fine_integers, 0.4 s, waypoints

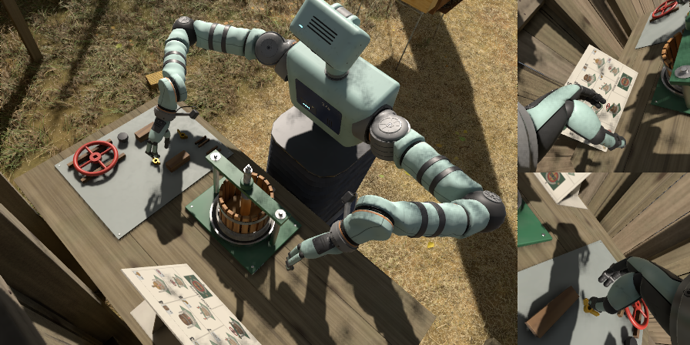R 563 -255 94, 0 1 -100, 97 23 0, 31, tips 13 19 104, 18 62 105, 3 63 105. L 543 315 259, 0 0 -100, -91 42 0, 66, tips 13 0 105, 17 -79 106, 4 -79 105. Base. Camera 871 415 1042, -43 -36 -83, -73 68 8
56340,-25512,9371,-19454,-24612,-148,3062,1281,1908,10394,1775,6151,10510,344,6309,10481,54306,31480,25882,16874,-26460,-49,6640,1273,-10,10464,1749,-7896,10556,381,-7924,10537,0,0,0

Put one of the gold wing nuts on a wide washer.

57678,-28758,5557,-21517,-22885,-45,3363,1284,1649,10448,1774,6250,10549,343,6258,10471,54311,31480,25876,16875,-26459,-54,6637,1260,14,10453,1770,-7944,10537,371,-7949,10514,-3,5,0
